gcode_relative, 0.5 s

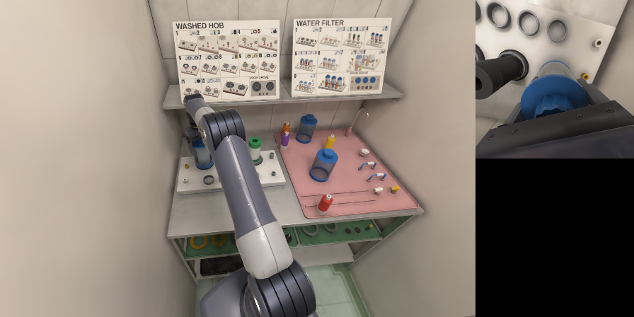R 695 -18 147, 0 0 -100, -19 98 0, 91. Base. Camera 16 119 738, 64 -30 -70, -43 -90 0

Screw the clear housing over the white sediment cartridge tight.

G91 G1 X0.1 Y-0.1 Z-0.4 A0.0 B0.0 C12.7 S104.3
